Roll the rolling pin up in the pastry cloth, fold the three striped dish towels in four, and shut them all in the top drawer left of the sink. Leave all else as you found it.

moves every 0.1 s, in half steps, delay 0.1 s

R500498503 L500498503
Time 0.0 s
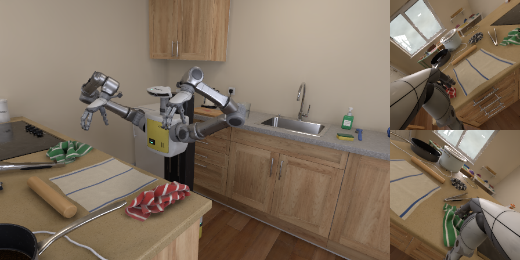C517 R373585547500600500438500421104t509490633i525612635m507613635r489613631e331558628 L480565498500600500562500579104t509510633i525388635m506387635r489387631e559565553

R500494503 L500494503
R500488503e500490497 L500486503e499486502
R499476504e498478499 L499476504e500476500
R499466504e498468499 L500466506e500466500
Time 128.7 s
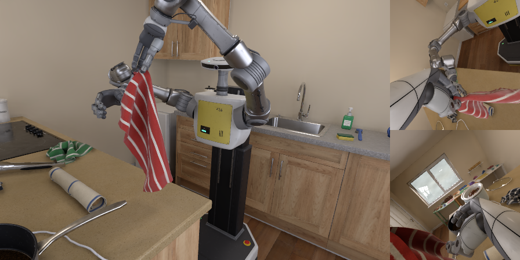C517 R434538436542531415410500456043t514521634i525580636m507580635r489581631e402523569 L459505433466589470535483408000t518455633i525440635m506441634r489444632e548505448

Lt500490496
Lt500490496
R504498498 Lt500490496
R509502489 Lt500490496
R513504482 Lt500490496
R515506476e511502469 Lt500490496
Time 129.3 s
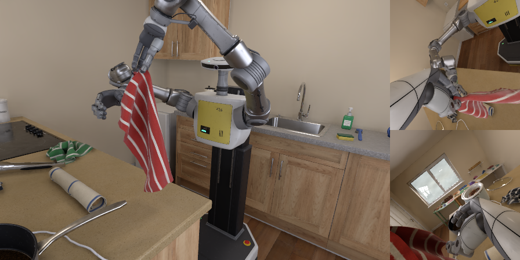C517 R434538434542531415410500456043t514521634i525580636m507580635r489581631e402523568 L459505433466589470535483408000t518455633i525440635m506441634r489444632e548505448

R515506476 Lt500490496
R515506479 Lt500490496
R515504479 Lt500490496
R515504479 Lt500490496
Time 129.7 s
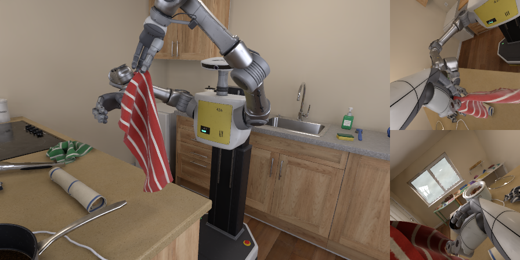C517 R437540429542531415410500456043t514521634i525580636m507580635r489581631e404523562 L460505433466589470535483408000t518455633i525440635m506441634r489444632e548505449

R514506478 Lt500490496
R514506478 Lt500490496
R514506481 Lt500490496
Lt500490496
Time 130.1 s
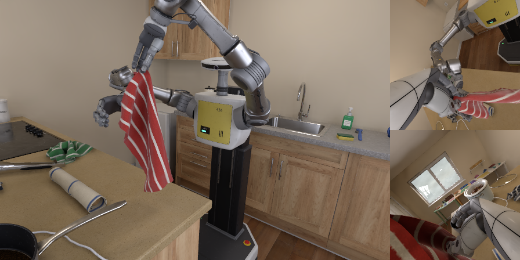C517 R440542423542531415410500456043t514521634i525580636m507580635r489581631e406525557 L459505433466589470535483408000t518455633i525440635m506441634r489444632e548505449

Lt500490496
Lt500490496
Lt500490496
R502498501 Lt500490496
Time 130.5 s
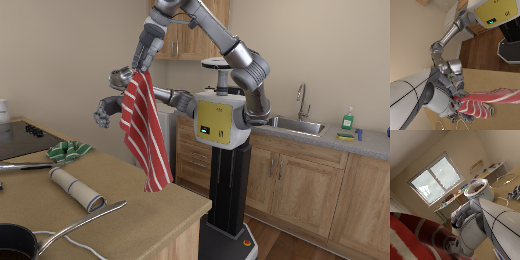C517 R440542423542531415410500456043t514521634i525580636m507580635r489581631e407525555 L460505433466589470535483408000t518455633i525440635m506441634r489444632e548505449

Lt500490496
Lt500490496
Rt500501500i500498500m500499500r500499500 Lt500490496
R503498503t501505500i500494500m500495500r500495500 Lt500490496
R505498504t501508500i500491500m500492500r500492500 Lt500490496
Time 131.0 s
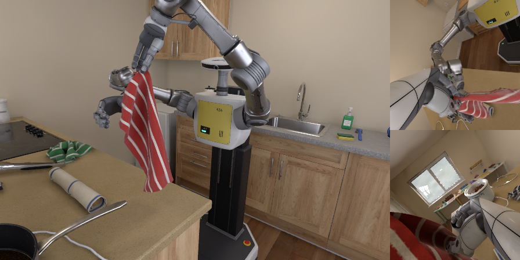C517 R440542423542531415410500456043t514521634i525580636m507580635r489581631e407525555 L460505433466589470535483408000t518455633i525440635m506441634r489444632e548505449

Rt502510500i500490500m500490500r500490500 Lt500490496
R505498504t502510500i500494500m500490500r500490500 Lt500490496
R505498504t501505500i500494500m500495500r500496500 Lt500490496
R505498504m500497500r500496500 Lt500490496
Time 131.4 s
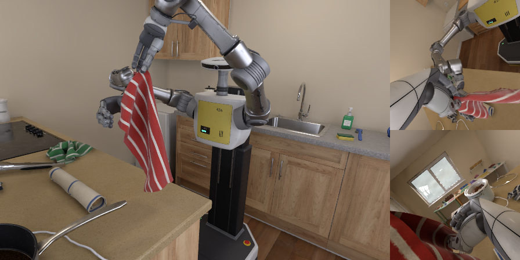C517 R441542423542531415410500456021t515532634i525569636m507568635r489570631e407525555 L460505433466589470535483408000t518455633i525440635m506441634r489444632e548505449

R505498504i500499500m500499500 Lt500490496
R506498502t500503499i500497499m500498500 Lt500490496
Rt500500501i500499500m500499500 Lt500490496
R505498504t500499500i500499500 Lt500490496
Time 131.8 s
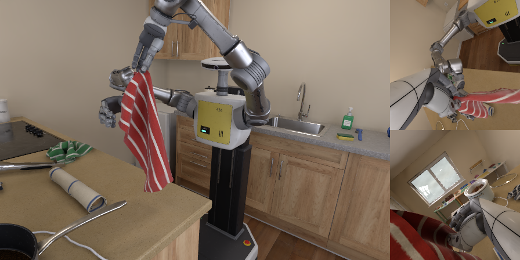C517 R441542423542531415410500456015t516534634i525566635m506565635r489566631e407525555 L460505433466589470535483408000t518455633i525440635m506441634r489444632e548505449

R505498504t500504499i500497499m500499499 Lt500490496
R505498504t500502500i500501500m500501500 Lt500490496
Ri500501500m500501500 Lt500490496
Lt500490496
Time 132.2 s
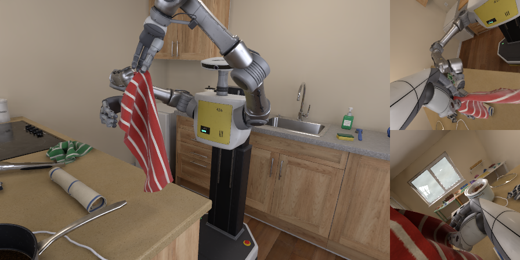C517 R442542424542531415410500456011t516537634i525563635m506564635r489566631e407525555 L460505433466589470535483408000t518455633i525440635m506441634r489444632e548505449

Lt500490496
Lt500490496
Lt500490496
Lt500490496
Lt500490496
R502496504 Lt500490496
Lt500490496
Lt500490496
Lt500490496
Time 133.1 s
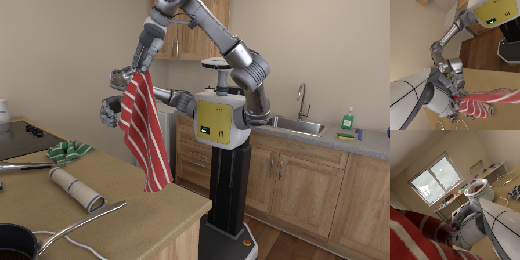C517 R442542424542531415410500456013t516536634i525565635m506565635r489566631e407525555 L460505433466589470535483408000t518455633i525440635m506441634r489444632e548505449

Lt500490496
Lt500490496
Rt501503500i500497500m500497500r500497500 Lt500490496
Rt501505500i500496500m500496500r500496500 Lt500490496
Ri500496500m500496500r500496500 Lt500490496
Rt501504500i500495500m500495500r500496500 Lt500490496
Rt501504500i500495500m500495500r500496500 Lt500490496
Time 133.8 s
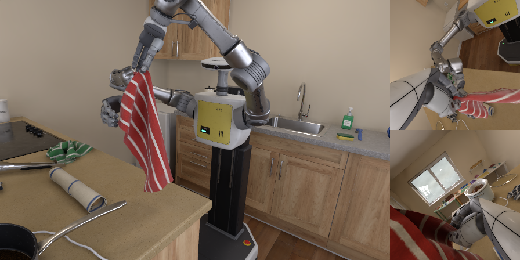C517 R442542424542531415410500456005t517540634i525561635m506561635r489562631e407525555 L460505433466589470535483408000t518455633i525440635m506441634r489444632e548505449

Rt501504500i500495500m500495500r500496500 Lt500490496
Rt501504500i500495500m500495500r500495500 Lt500490496
Rt501506500i500494499m500495500r500495500 Lt500490496
Rt501507499i500493498m500494499r500495500 Lt500490496
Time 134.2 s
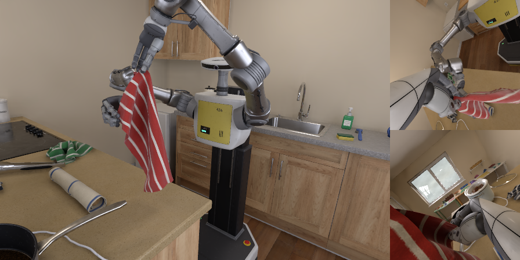C517 R442542424542531415410500456000t517541635i526557637m507556636r489556631e407525555 L460505433466589470535483408000t518455633i525440635m506441634r489444632e548505449

Rt501508497i499494498m500497498r500496500 Lt500490496
Rt502515495i497491497m499495497 Lt500490496
Rt502520493i496489496m499494497 Lt500490496
Rt502520493 Lt500490496
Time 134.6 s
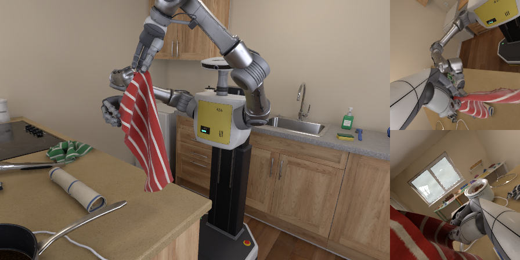C517 R442542424542531415410500456000t517542636i526555636m506555636r489552631e407525555 L460505433466589470535483408000t518455633i525440635m506441634r489444632e548505449

Rt502520493m500494497 Lt500490496
Rt502520493 Lt500490496
Rt502520493 Lt500490496
Rt502520493 Lt500490496
Rt502520493 Lt500490496
Rt502520493 Lt500490496
Rt502520493 Lt500490496
Rt502520493 Lt500490496
Rt502520493 Lt500490496
Rt502520493 Lt500490496
Rt502520493 Lt500490496
Rt502520493 Lt500490496
Rt502520493 Lt500490496
Rt502520493 Lt500490496
Rt502520493 Lt500490496
Rt502520493 Lt500490496
Rt502520493 Lt500490496
Rt502520493 Lt500490496
R500496503t502520493 L506500500502498501500t500490496
R500490506502498501500t502520493 L511502494507488501500t500490496
R502484507505496504500t502520493 L516502487513482500500t500490496
R502482507507496504500t502520493 L520504486515478497500t500490496
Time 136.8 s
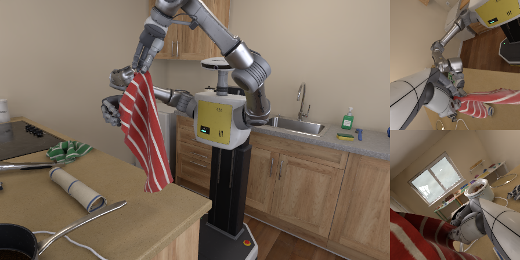C517 R442541424542531415410500456000t517542636i526555636m507555636r489551631e407524556 L460505432467590471539485409000t518455633i525440635m506441634r489444632e549505448

R502480507506496502500t502520493 L519506484517478499500t500490496
R501482508505496504500t502520493 L517506486516478500500t500490496
R501482508505496504500t502520493e506482505 L516506487514478499500t500490496e519506490
R501482508506496502500t502520493 L516504487514478499500t500490496
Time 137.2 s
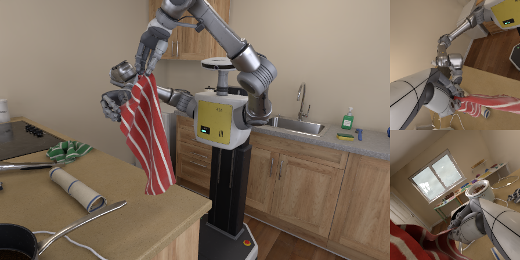C517 R442538425544536418412500453000t517542636i526555636m507555636r489551631e407521557 L464507429472593477553495415000t518455633i525440635m506441634r489444632e553507445

R499482510506496502500t502520493 L518504489516480500500t500490496
R501482508506496505500t502520493 L516506487516480500500t500490496
R501484508506496505500t502520493 L513508488514478499500t500490496
R502484507506496502500t502520493 L513508491514478499500t500490496
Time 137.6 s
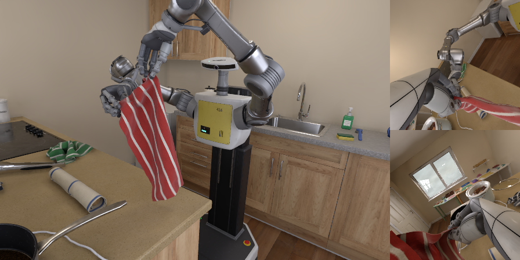C517 R442535427545541421413500451000t517542636i526555636m507555636r489551631e408517559 L467508426476596483566504425000t518455633i525440635m506441634r489444632e558509442

R502482510504494501500t502520493 L515508492516478500500t500490496
R502480510505494504500t502520493 L513506491516478500500t500490497
R502482510505496504500t502520493 L512506492514480499500t500490497
R503484508506496502500t502520493 L511508494517482496500t500490496
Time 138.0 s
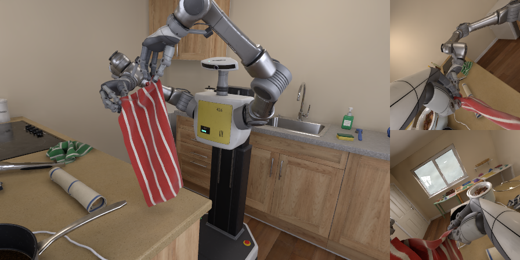C517 R442531428547545424415500448000t517542636i526555636m507555636r489551631e409515561 L470511423479597490577511438000t518455633i525440635m506441634r489444632e564511440

R502484507506496502500t502520493 L511508494518482494500t500490496
R501484508505496504500t502520493 L509508492518482494500t500490496m500502499
R502484510505494504500t502520493 L509510492518482494500t500490497e504502498
R502482510505494504500t502520493 L511510494518482494500t500490497
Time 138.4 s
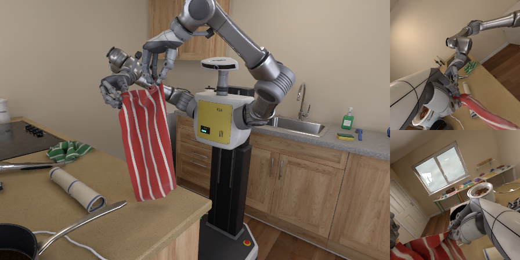C517 R442529430548549427416500445000t517542636i526555636m507555636r489551631e409513561 L472513421483599500586515450000t518455633i525440635m506441634r489444632e566513439

R503484508505496504500t502520493 L511508494518482494500t500490496
R503484508506496505500t502520493 L511510494519482493500t500490496r500501500
R503484508506494505500t502520493 L509510492519484493500t500490496m500503499
R502484510505494504500t502520493 L509512492518484494500t500490497
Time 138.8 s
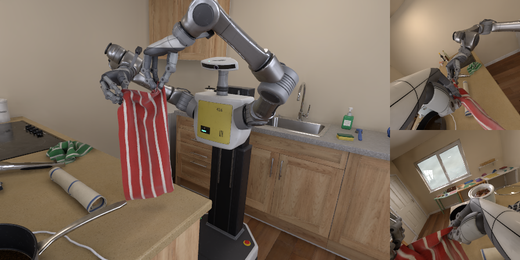C517 R442526431548554431418500442000t517542636i526555636m507555636r489551631e410512562 L474515420487598512592516465000t518454633i525440636m506441634r489445632e569513438

R502486510505496504500t502520493 L508512494518482494500t500490497
R505486510505496504500t502520493 L510512495519482493500t500490496
R505484510505494504500t502520493 L510512495519482493500t501490496i498510497
R503482508505494504500t502520493 L510512495518482494500t501490496
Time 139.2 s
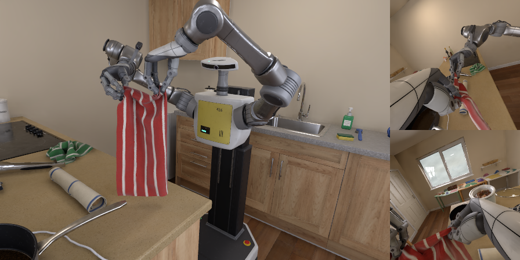C517 R443523433549558435420499439000t517542636i526555636m507555636r489551631e410512562 L476518418490596525597516479000t518454633i525439636m506441634r489445632e571515437

R503484508505496504500t502520493 L507514495518484494500t501490496
R505486510505496504500t502520493 L507514495518484494500t501489496
R505484510505496504500t502520493 L507514495519482493500t501489496
R502484510506496505500t502520493 L508514497519482493500t501489496
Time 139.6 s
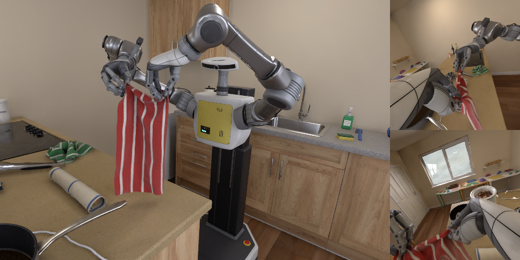C517 R444520434550562439423499436000t517542636i526555636m507555636r489551631e411511561 L477521417490593537599513494000t518455633i525440636m506441634r489445632e573517436

R504484511506494505500t502520493 L507514498518482494500t501489496e507506495
R505484510505494504500t502520493 L507514498518482494500t501489496e508504497
R503486508503496503500t502520493 L506512500515486495500t501489496
Rt502520493 L503506500508492497500t501489496
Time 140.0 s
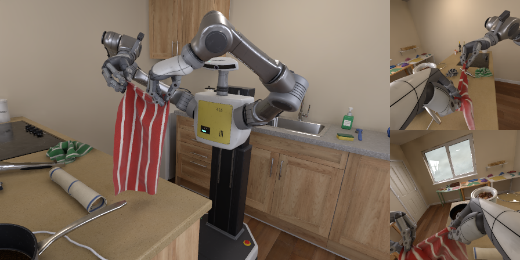C517 R444517436550566444425500434000t517542636i526555636m507555636r489551631e411509561 L478524416489587548599508508000t518455633i525440636m506441634r489445632e577518435

Rt502520493 Lt501489496
Rt502520493 L500498503500500500500t501489496
Rt502520493 Lt501489496
Rt502520493 Lt501489496
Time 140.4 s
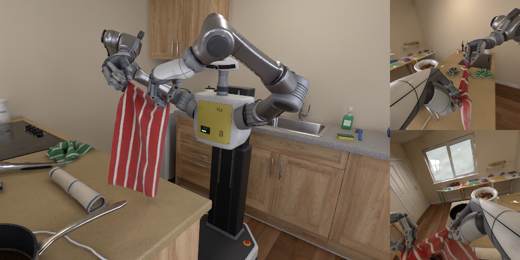C517 R444517436550567444426500433000t517542636i526555636m507554636r489551631e412509561 L478525416488585551599506512000t518455633i525440636m506441634r489445632e577519435

Rt502520493 Lt501489496
Rt502520493 L500500506t501489496
R499498504t502520493 Lt501489496
Rt502520493 L499498504t501489496
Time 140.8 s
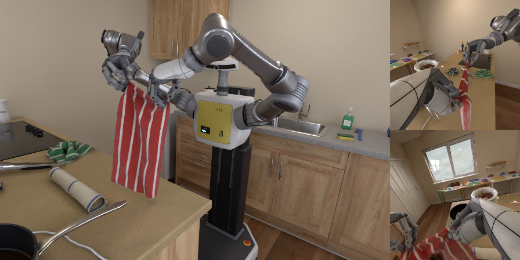C517 R445517436550567444426500433000t517542636i526555636m507554636r489551631e412509561 L478525416488585551599506512000t518455633i525440636m506441634r489445632e577519435

Rt502520493 Lt501489496
Rt502520493 Lt501489496
Rt502520493 L502498504t501489496
Rt502520493 Lt501489496
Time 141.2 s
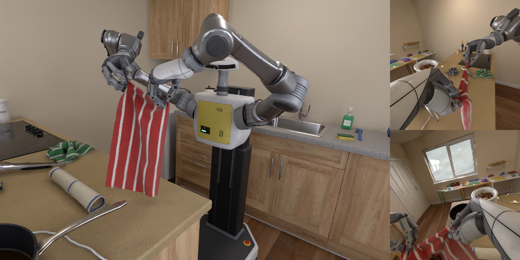C517 R444517436550567444426500433000t517542636i526555636m507554636r489551631e412509561 L478525416489585551599506512000t518455633i525440636m506441634r489445632e577519435

Rt502520493 Lt501489496
Rt502520493 Lt501489496
Rt502520493 Lt501489496
Rt502520493 Lt501489496
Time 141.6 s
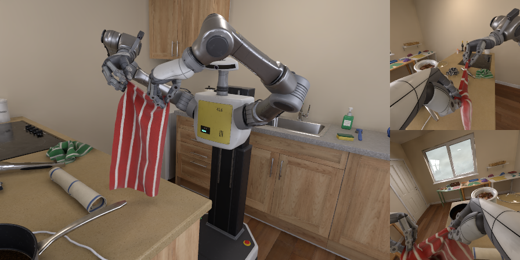C517 R444517436550567444426500433000t517542636i526555636m507554636r489551631e412509561 L478525416488585551599506512000t518455633i525440636m506441634r489445632e577519435

Rt502520493 Lt501489496
Rt502520493 Lt501489496
Rt502520493 Lt501489496
Rt502520493 Lt501489496
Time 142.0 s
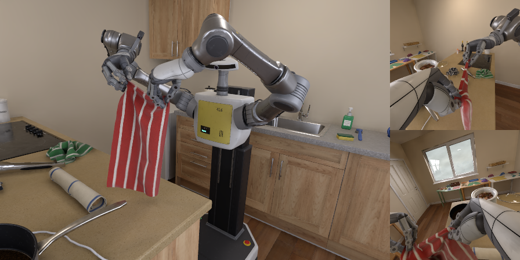C517 R444517436550567444426500433000t517542636i526555636m507554636r489551631e412509561 L478525416488585551599506512000t518455633i525440636m506441634r489445632e577519435

Rt502520493 Lt501489496
Rt502520493 Lt500493497i499506497m500501499r500497500
Rt502520493 Lt499505500i500496499m500493501r500491500
Rt502520493 Lt497516501i500487500m500486501r500487500
Rt502520493 Lt497518501i500485500m500486501r500484500
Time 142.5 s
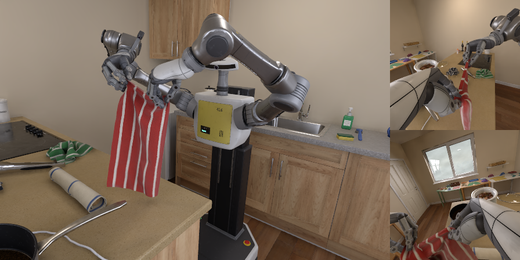C517 R444517436550567444426500433000t517542636i526555636m507554636r489551631e412509561 L478525416489585551599506512000t518456633i525440635m506439634r489442631e577519435

Rt502520493 Lr500488500
Rt502520493 Li500496500
Rt502520493
Rt502520493
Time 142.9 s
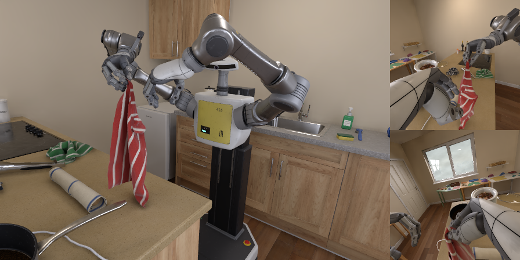C517 R444517436550567444426500433000t517542636i526555636m507554636r489551631e412509561 L478525416489585551599506512032t515473634i525425635m506425635r489426631e577519435

Rt502520493
Rt502520493
Rt502520493
Rt502520493
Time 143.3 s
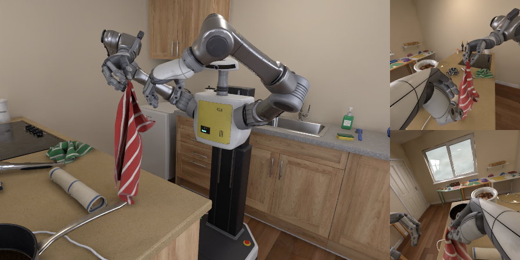C517 R444517436550567444426500433000t517542636i526555636m507554636r489551631e412509561 L478525416489585551599506512032t515474634i525425635m506425635r489425631e577519435

Rt502520493
Rt502520493
Rt502520493
Rt502520493
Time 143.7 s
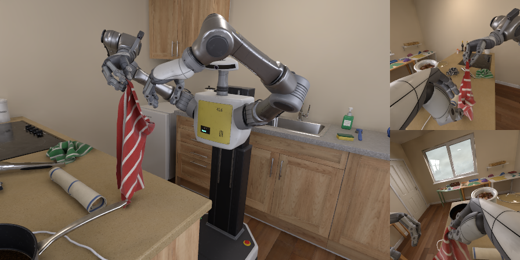C517 R444517436550567444426500433000t517542636i526555636m507554636r489551631e412509561 L478525416489585551599506512032t515474634i525425635m506425635r489425631e577519435

R500496506503500503500t502520493 L506500500503498500500t500503500i500497500m500498500r500497500
R496492510509498508500t502520493 L519502493508492499500t499505500i500495500m500495500r500494500
R495490515512496513500t502520493 L533504486514484502500
R495488515515494516500t502520493 L538506483517482502500
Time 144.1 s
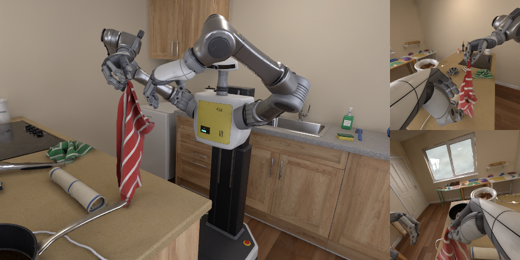C517 R444516437548569447426500433000t517542636i526555636m507554636r489551631e412508560 L480526415488584553599505515037t514476634i525422635m506423635r489422631e579520434

R495488515517494517500t502520493 L537510485518482500500
R494490513515494516500t502520493 L529514488517482499500
R493490515515496516500t502520493 L522518493516482500500
R494490516515496516500t502520493 L517518499517482502500
